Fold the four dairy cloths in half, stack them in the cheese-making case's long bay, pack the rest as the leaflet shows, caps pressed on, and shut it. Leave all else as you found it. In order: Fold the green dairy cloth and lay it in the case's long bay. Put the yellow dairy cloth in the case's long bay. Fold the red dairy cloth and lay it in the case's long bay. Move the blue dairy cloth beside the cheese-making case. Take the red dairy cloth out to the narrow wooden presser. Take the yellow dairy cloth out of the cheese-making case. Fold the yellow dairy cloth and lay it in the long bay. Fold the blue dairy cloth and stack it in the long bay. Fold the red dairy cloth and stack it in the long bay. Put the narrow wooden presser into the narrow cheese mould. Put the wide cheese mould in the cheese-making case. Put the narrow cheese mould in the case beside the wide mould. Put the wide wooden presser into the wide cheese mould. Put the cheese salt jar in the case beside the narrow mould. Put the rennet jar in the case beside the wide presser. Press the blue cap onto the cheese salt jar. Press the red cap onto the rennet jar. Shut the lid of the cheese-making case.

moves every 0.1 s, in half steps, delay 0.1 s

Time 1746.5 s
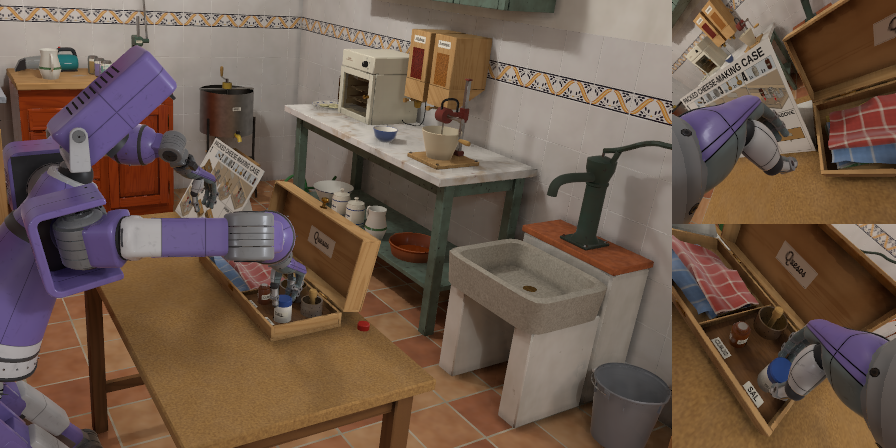C520 R482694639494600499556504583045t515516624i524576626m506576626r489543556e470618549 L415672735500600500441500419036t515479624i521428626m504428626r488427621e324625711

Rr501499506
Rt500501500
Rr500499504
hold
hold
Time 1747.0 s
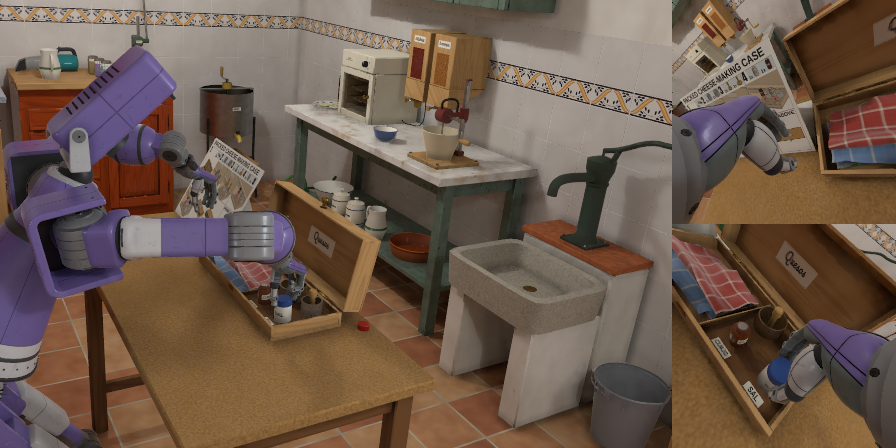C520 R482694639494600499556504583052t515513624i524580626m506581626r490540565e470618549 L415672735500600500441500419036t515479624i521428626m504428626r488427621e324625711

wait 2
R500486500
R501470498
R508460493500502500500
R519458488502504499500
R536472475502510499500
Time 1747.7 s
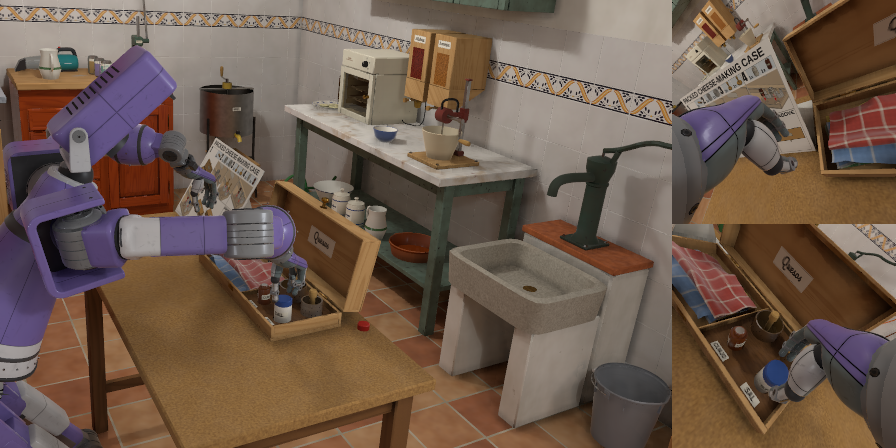C520 R483689639494600499557504582052t515513624i524580626m506581626r490540566e469615548 L415672735500600500441500419036t515479624i521428626m504428626r488427621e324625711

R551488462502518499500e497496470
R562496456502520499500e497496468
R564496456504520499500e495500470
R564496456503520497500
R563500458501520498500
